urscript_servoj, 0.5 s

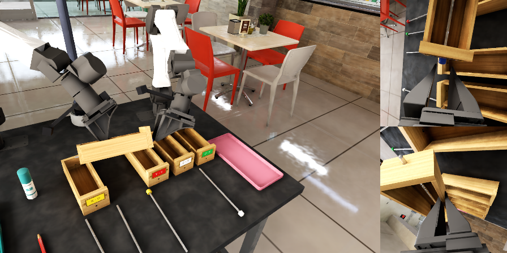R joints 56 1 113 24 101 -44, 339 3 948, 52 44 -73, -83 4 -56, 6. L joints 7 -12 130 28 64 94, 375 146 952, 45 -50 -74, -84 4 -54, 28. Camera 922 -90 1402, -70 45 -56, 49 87 9
servoj([0.9768, 0.0196, 1.9694, 0.4207, 1.7548, -0.7709]) # right
rq_move(236) # right
servoj([0.1211, -0.2031, 2.2624, 0.4806, 1.1144, 1.6387]) # left
rq_move(158) # left

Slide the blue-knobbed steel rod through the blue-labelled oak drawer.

servoj([0.9768, 0.0196, 1.9693, 0.4192, 1.7539, -0.7709]) # right
rq_move(255) # right
servoj([-0.1765, -0.1886, 2.1577, 0.6994, 0.9513, 1.3615]) # left
